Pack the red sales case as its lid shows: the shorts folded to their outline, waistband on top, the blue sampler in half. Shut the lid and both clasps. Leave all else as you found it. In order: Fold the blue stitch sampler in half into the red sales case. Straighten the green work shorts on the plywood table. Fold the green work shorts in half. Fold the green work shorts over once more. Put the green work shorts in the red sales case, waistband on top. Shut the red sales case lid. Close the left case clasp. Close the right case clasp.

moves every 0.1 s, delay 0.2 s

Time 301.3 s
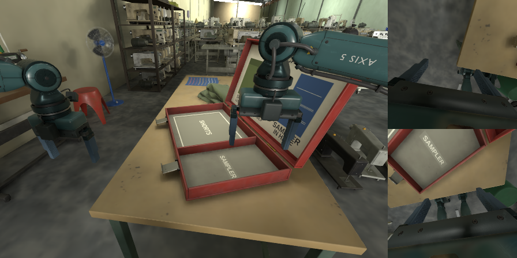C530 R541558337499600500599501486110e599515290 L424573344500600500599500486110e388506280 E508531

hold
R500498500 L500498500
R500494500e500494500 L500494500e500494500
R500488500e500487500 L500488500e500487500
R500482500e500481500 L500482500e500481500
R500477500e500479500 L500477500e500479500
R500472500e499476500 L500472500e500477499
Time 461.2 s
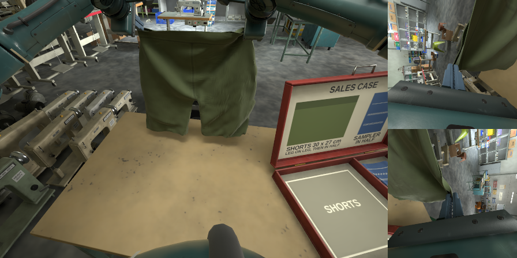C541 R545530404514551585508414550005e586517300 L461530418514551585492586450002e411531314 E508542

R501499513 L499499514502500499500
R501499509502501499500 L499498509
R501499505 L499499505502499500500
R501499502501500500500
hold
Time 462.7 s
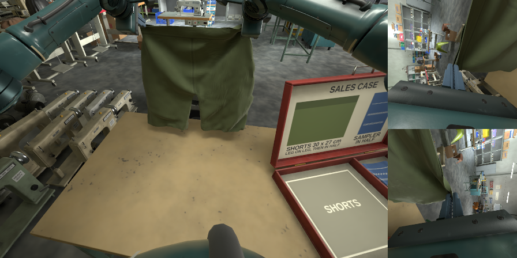C541 R546530412514547587508412546005e579519303 L461530426515547587492588454002e418531317 E508542

hold
hold
hold
hold
hold
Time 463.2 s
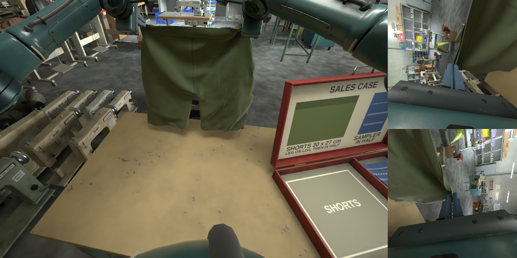C541 R546530412514547587508412546005e579519303 L461530426515547587492588454002e418531317 E508542

hold
hold
hold
hold
hold
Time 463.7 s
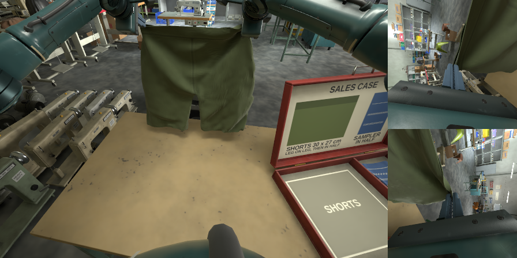C541 R546530412514547587508412546005e579519303 L461530426515547587492588454002e418531317 E508542

hold
hold
hold
hold
hold
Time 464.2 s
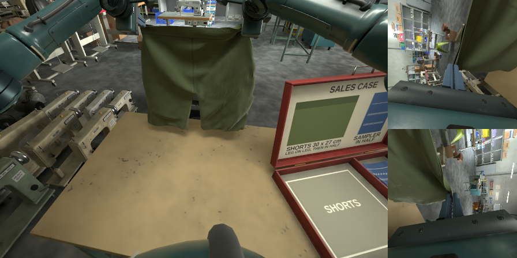C541 R546530412514547587508412546005e579519303 L461530426515547587492588454002e418531317 E508542

hold
hold
hold
hold
hold
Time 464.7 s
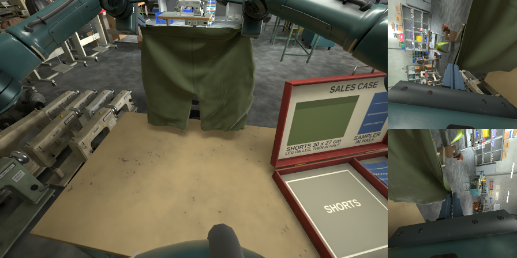C541 R546530412514547587508412546005e579519303 L461530426515547587492588454002e418531317 E508542

hold
hold
hold
hold
hold
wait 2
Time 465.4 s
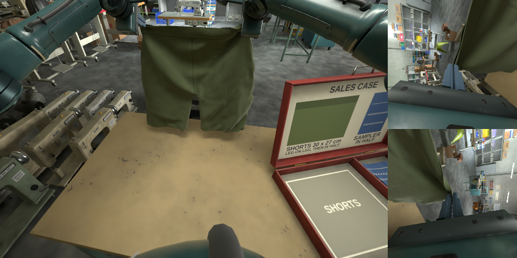C541 R546530412514547587508412546005e579519303 L461530426515547587492588454002e418531317 E508542

hold
hold
hold
hold
hold
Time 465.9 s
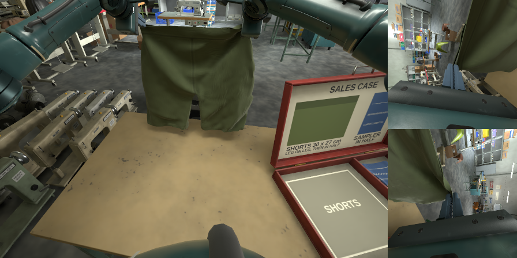C541 R546530412514547587508412546005e579519303 L461530426515547587492588454002e418531317 E508542

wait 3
R500503498 L499503498
R499507496499500500500 L499507496499500501500
R499514492497500500500 L499514492497500501500
R499519488496501501500 L498520487496500501500
R497526481495501501500 L497527481495500501500
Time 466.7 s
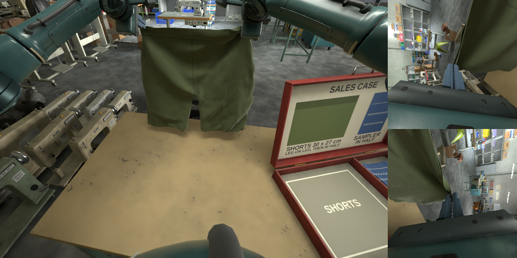C541 R546532411514548587508412547005e580520303 L460532426515547587492588453002e417532317 E508542

R496529476495500501500e517504496 L496531475494500501500
R496531470494500501500e519504495 L495532469493500501500
R495531466494500501500 L495531466493500501500
R494531464494500501500 L495531464494500501500
R495530464494500501500 L495531463494500501500
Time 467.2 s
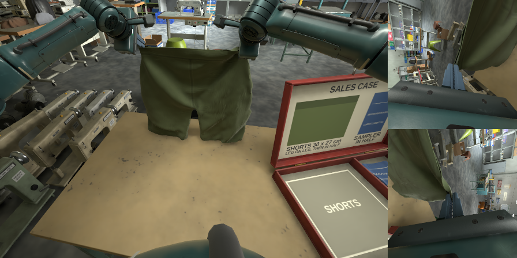C541 R544546400514556582509417555005e588523301 L459545415514556582491583445002e408537312 E508542

R494530464494500501500 L494531462494500501500
R494531464493500501500 L495531463493500501500e479504482
R494531464493500501500e510509496 L495532464493500501500
R495532465493500501500e509506496 L495532464493500501500
R495531466494500501500e509508496 L495532464493500501500
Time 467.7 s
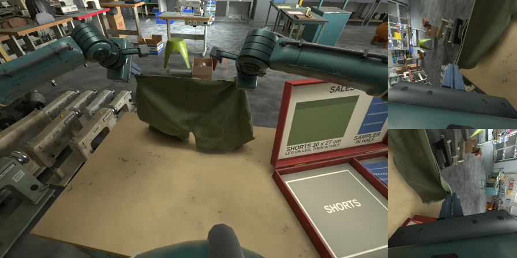C541 R541561381513564576511423563005e597528298 L456562395513564575489576436002e396542303 E508542

R495532465493500501500 L495532465493500501500
R494532465493500501500 L495532466493500501500
R495532466493501501500 L495533466493500502500
R494532466493501501500 L495532465493500502500
R494532465493500501500 L495532465493500501500
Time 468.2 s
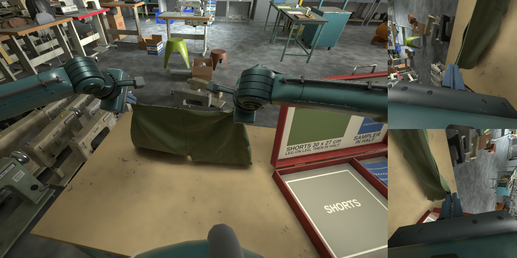C541 R538579362511573567512432572005e601534296 L453579377511573567488568428002e387545294 E508542

R495533465493500501500 L495532466493501501500
R495533465493500501500e500513499 L495532466493501501500
R495532465493500501500e500512499 L495532466493500501500
R495532465492500501500 L495532466492500501500
R495532466492500501500 L495531466492500501500
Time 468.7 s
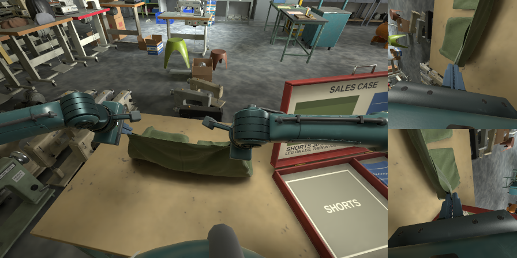C541 R535596344510581558514441580004e602542295 L450596359510581558486559420002e382547286 E508542

R495532466492500502500 L495532466492500502500
R494532465492500502500 L496532465492500502500
R495533465492501501500 L495532465491500502500
R495533465491501501500 L495532466491500501500
R495532465491500501500e497518497 L495532466492501501500
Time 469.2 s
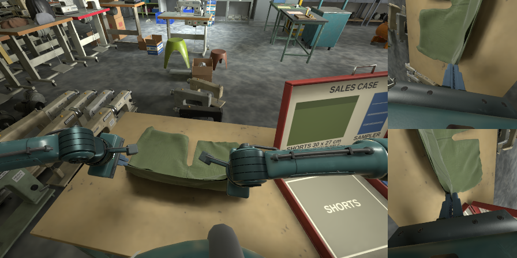C541 R533614325508588546516453587004e602551294 L448614340507589546485547413002e379549280 E508542

R495531466492500502500e497517496 L495531467492501501500
R495529469492500502500 L495529469492500502500
R496525474493500501500 L496524474493500502500
R497520479494500501500 L497519480494500501500
R498513485496500501500 L498513486
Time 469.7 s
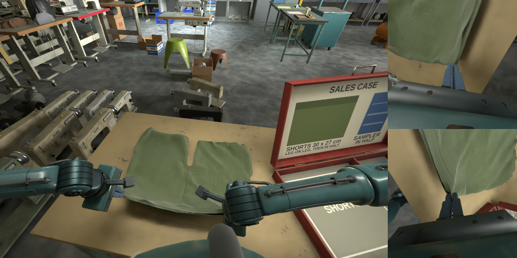C541 R530631307506594532517467593004e600562292 L445631323506595532483533407002e378552276 E508542

R499508491 L499508491497500500500
R500503496499500500500
R500501499
R500500500499500500500 L500500500
hold
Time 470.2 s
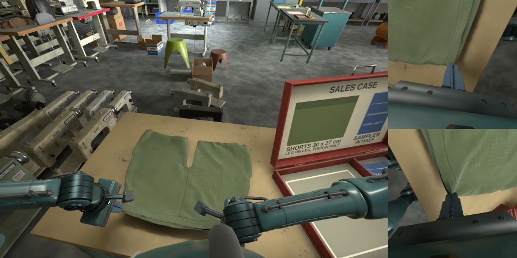C541 R529637300505596527518473595004e599567290 L444637316505597526483526405002e378553276 E508542

hold
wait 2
B499500500
B490500500
B475501500
B461501501
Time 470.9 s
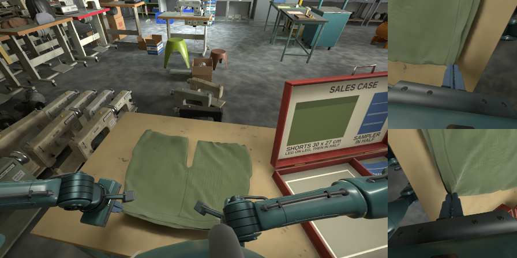C541 R529637300505597526518474595004e599567290 L444637316505597525483526405002e378553276 E508542

B454501501
R500499499 B456501501
B467501501
B483501500
R500501502499500500500
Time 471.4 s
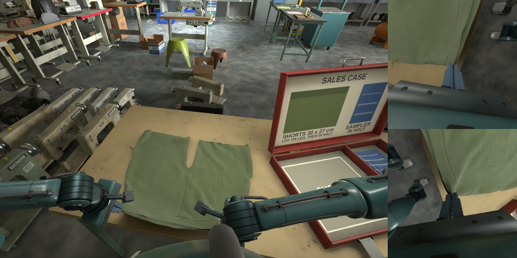C541 R529637301505596526518473595004e599567291 L444637316505596526483526405002e378553276 E508542

hold
hold
hold
hold
hold
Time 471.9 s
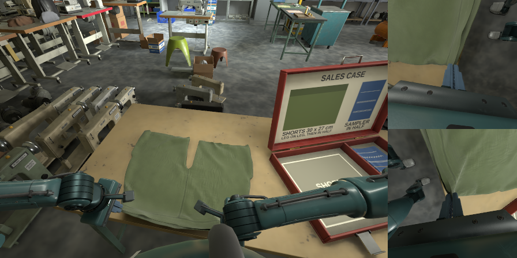C541 R529637300505597525518474595004e599567290 L444637316505597526483526405002e378553276 E508542

R500504498501500500500 L500504498501500500500
R499508495502500500500 L499508496502500500500
R498513492503500499500 L499513493503500500500
R498517491504500499500 L499517492503501499500
R499519491504500499500 L499519492504501499500
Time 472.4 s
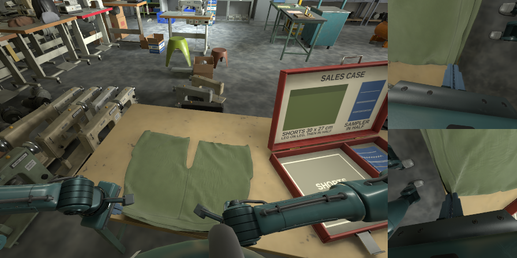C541 R529639300505596527518473594004e599568290 L444639315505596527483528405002e378554275 E508542

R500519492504500499500 L498520492504500499500
R499520493504500499500 L498520493504500499500
R498519493503500500500 L498519494503500499500
R499516495502500500500 L498516495502500500500
R500511497502500500500 L499511496502500500500
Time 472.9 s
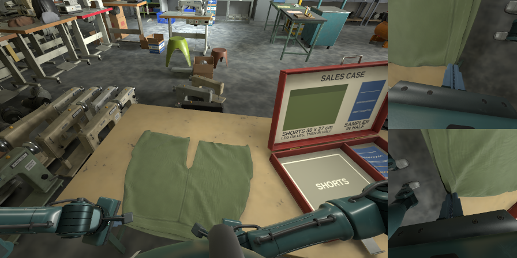C541 R528650295507594535517465592004e596576287 L443650311507594535483535408002e378558274 E508542

R500506498 L500506498
L500502499
hold
R500500500
hold
R500500500500500500518 L500500500500500500520
L499500499
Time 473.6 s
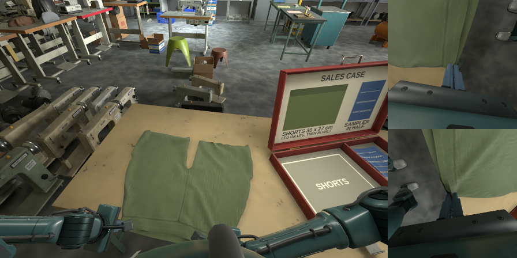C541 R528654294507593537518463591004e594579286 L443654310507593537483537409002e379561273 E508542

R500500499500499499500
hold
hold
hold
hold
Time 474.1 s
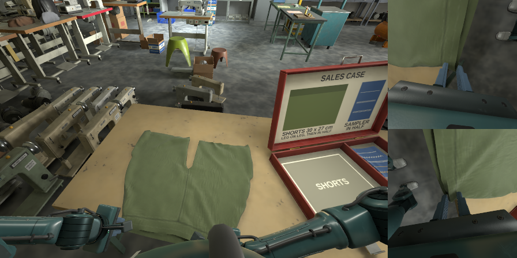C541 R528654293507593537516463591022e594579286 L442654309507593537483537409022e379560273 E508542

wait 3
R499498497500500500503 L500498496500500500503
R499495493500501500507 L500495493500500500507
R499490491500501501500e500497502 L499490492
R499484492498500501505 L498484492498499501506
R502477494495500501500 L496476495494499502500
R504471496491500502500 L495471498491500502500
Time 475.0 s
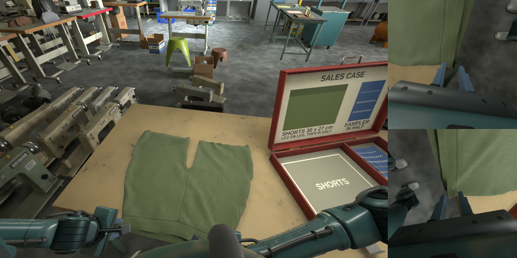C541 R527651291507593536517463591033e594579286 L442651307507593537483537409033e378559272 E508542

R506470498490500502500 L495470500491500501500
R506471499491500502500 L494471502492500501500
R508472500492500501500 L493472504492500501500
R511473501493500501500 L492473505492500502500
R513474502493500501500 L492474506493500502500
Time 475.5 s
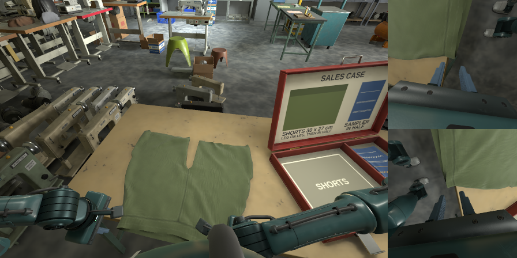C541 R530636289504597522518478596034e600570287 L439636306504597522482523404035e375550269 E508542

R515474503493500501500 L491474507494500501500
R517474504494501501500 L490475509494500501500
R520475504494501501500 L489476511494500501500
R522476506494500501500 L489476512494500501500
R523477507495500501500 L489477513494500502500
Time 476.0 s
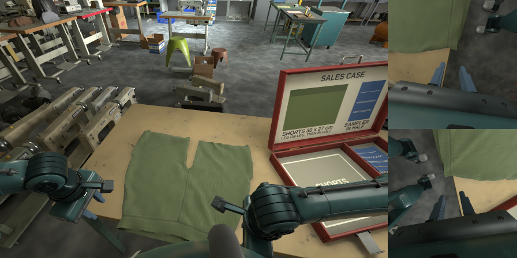C541 R538621290502599510519490598034e610559285 L435621310502599510482510402035e373543267 E508542

R522480507495500501500e520479484 L489480513495500502500
R520484506496500501500 L490484512496500501500
R516489505 L492489509
R510493503499500500500 L495493506499499500500
R505497502
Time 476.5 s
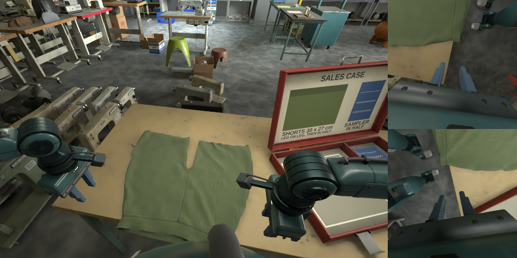C541 R549611293499600501519499598034e622549276 L429611316500600501481501402035e373542267 E508542

R501499501
R500500500
L500500500
B501500499
B503503489
B505508471
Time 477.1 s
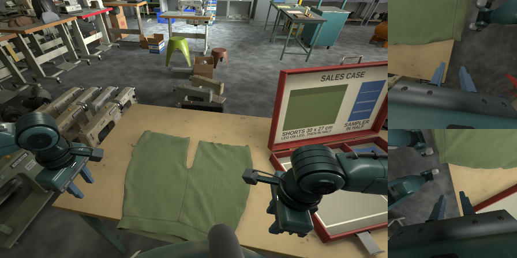C541 R551610294499600501519500598034e624547274 L428610317500600500482500402035e373541268 E508542

B508513455
B510515449
B510513454
B506509468
hold
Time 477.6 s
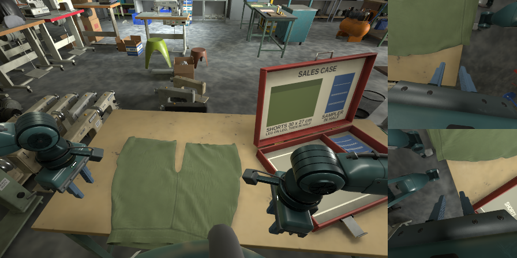C541 R551610294500600501519500598034e624547276 L428610317500600500482500402035e373541265 E508542

B500500498
B500500499
B501501496
B501502494
B502502492
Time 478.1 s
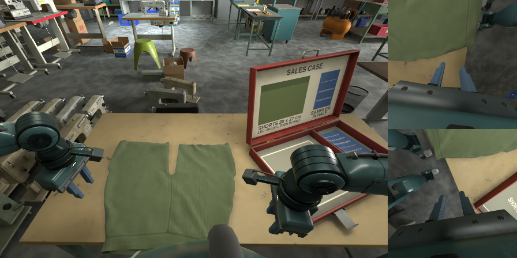C541 R551610294499600501519500598034e623547274 L428609317500600500482500402035e373541267 E508542

B502503490
B502503489
B502503488
B502504487
B503504486
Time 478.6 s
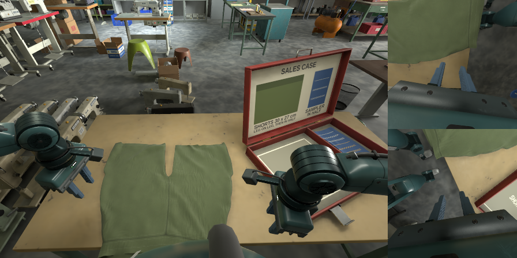C541 R551610294500600500519500598034e623547275 L428610317500600500482500402035e373541267 E508542

B503505484
B503505483
B503505483
B503504483
B503505483
